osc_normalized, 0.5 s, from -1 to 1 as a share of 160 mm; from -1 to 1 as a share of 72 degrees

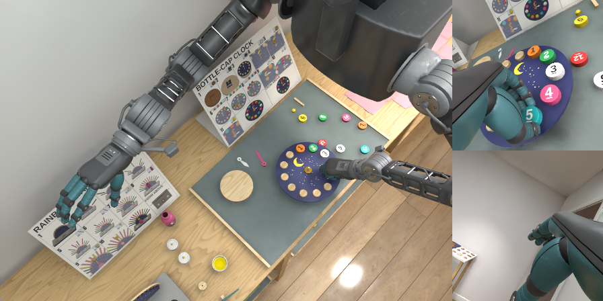R 747 -83 649, 72 16 -67, 67 6 74, 96, tips 15 -12 123, 21 106 124, 4 106 125, -13 107 122. L 120 137 62, 0 0 -100, -38 93 0, 24, tips 16 -27 124, 23 -65 125, 7 -66 125, -10 -42 56. Base. Camera 677 313 1439, -24 -34 -91, -71 70 -8

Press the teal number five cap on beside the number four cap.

[0.000, 0.000, 0.000, 0.000, 0.000, 0.000, -1.00, 0.000, 0.000, 0.000, 0.000, 0.000, 0.000, 0.000, 0.000, 0.000, 0.000, 0.000, 0.000, 0.003, -0.001, -0.068, 0.000, 0.000, 0.000, 0.82, 0.000, 0.000, 0.000, 0.000, 0.000, 0.000, 0.000, 0.000, 0.000, 0.000, 0.000, 0.000, 0.000, 0.000, 0.000]
